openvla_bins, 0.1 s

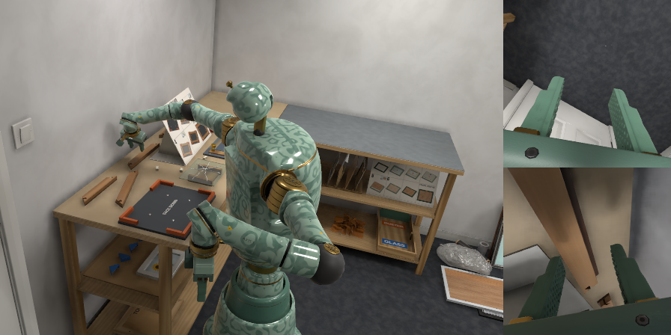R -562 -100 2068, -7 53 85, -94 -31 12, 46. L -126 306 1064, -10 89 45, 11 46 -88, 46. Base. Camera 978, 9 -88 -46

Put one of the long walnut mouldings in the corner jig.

130 132 126 126 132 122 107 128 128 128 128 128 128 106 128 128 128
